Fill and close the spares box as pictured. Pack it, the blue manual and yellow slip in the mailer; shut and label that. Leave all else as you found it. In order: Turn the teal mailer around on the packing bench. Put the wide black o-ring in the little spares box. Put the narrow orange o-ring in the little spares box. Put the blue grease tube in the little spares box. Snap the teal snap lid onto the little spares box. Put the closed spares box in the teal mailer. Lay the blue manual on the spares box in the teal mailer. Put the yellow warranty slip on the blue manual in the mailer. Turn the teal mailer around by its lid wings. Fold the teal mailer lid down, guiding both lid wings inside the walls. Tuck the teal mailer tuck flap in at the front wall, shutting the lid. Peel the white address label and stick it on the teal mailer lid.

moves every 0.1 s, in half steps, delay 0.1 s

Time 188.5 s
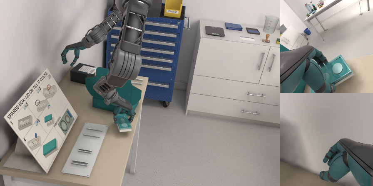C532 R417710652475593472404478515026t515527625i521567625m504567625r487568621e489645742 L500742574499600499404498470054t515488624i523419625m506419625r489457556e501634510

hold
hold
R496498489498502511500 L501496504507486503500
R490494477494504523500 L499494506512472508500
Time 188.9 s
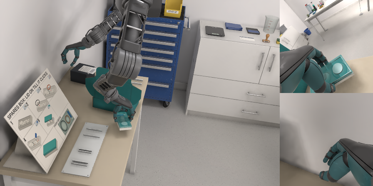C532 R417710652475593472404478515026t515527625i521567625m504567625r487568621e489645742 L500741574499600499404498470054t515488624i523419625m506419625r489457556e501634510

R492494469493504528500 L499492504512466508500
R491494473493502526500 L495492507514466508500
R493498485495500517500 L494492509514466508500
L493490507514466508500
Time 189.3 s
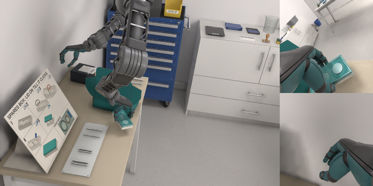C532 R414708647458585469409462518026t515527625i521567625m504567625r487568621e493648736 L499739576493600507414497449054t515488624i523419625m506419625r489457556e507629506

R500500500 L492488510514466508500
L492486510513466506500t501471494m500515496
L491484508515466505500
L489484508515466505500
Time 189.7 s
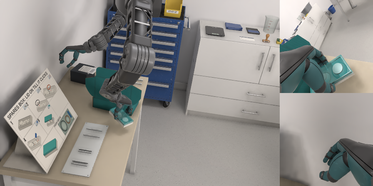C532 R413708646456584468410460518026t515527625i521567625m504567625r487568621e493649736 L498737578485598514430499429054t515488624i523419625m506419625r489457556e512624503

L487482508513466504500
L484480511513466504500
L484478511515466503500
L482478511514466501500
